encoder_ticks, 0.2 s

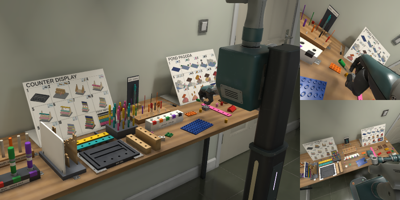R joints 50 69 -92 137 -6 -78 95, 428 -209 91, 29 -11 -95, 94 -13 30, 1, tips 18 35 106, 19 56 108, 6 45 63, -10 43 56, -22 41 51. Torso joints 709. Base. Camera -707 1146 785, 71 -60 -37, -64 -77 4
2622,2835,1003,3609,1983,1165,3128,1,18,35,106,19,56,108,6,45,63,-10,43,56,-22,41,51,709,0,0,2048

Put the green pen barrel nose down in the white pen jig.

2602,2824,1027,3615,1969,1180,3219,0,18,40,104,19,52,106,6,45,64,-10,43,57,-22,41,51,709,0,0,2048
